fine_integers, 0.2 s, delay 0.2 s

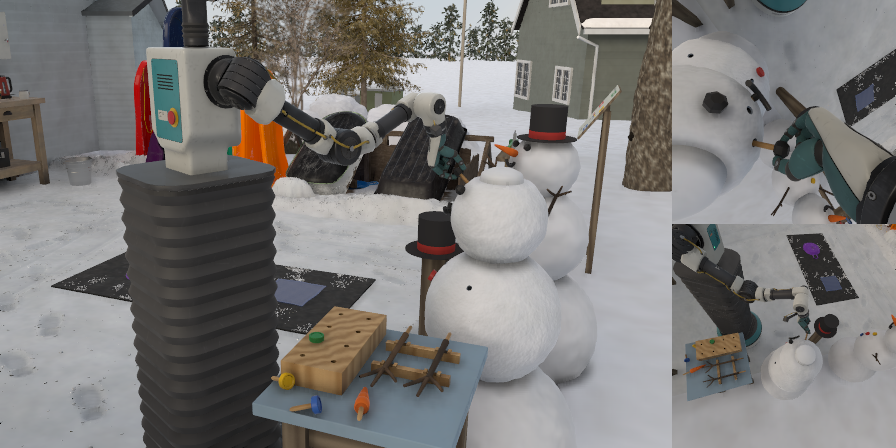R 678 -301 1072, 69 -44 -57, -28 57 -77, 12, tips 15 30 124, 15 68 125, 6 45 63, -10 43 56, -22 42 51. Base. Camera -805 -1447 1451, 63 72 -28, 75 -66 0
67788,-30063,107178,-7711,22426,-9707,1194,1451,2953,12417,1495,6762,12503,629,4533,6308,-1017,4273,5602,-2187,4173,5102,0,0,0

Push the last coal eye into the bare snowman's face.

67782,-30950,106466,-7719,22426,-9707,0,1669,4601,11937,1728,5164,12045,631,4454,6373,-1053,4222,5577,-2146,4173,5091,-5,-9,0
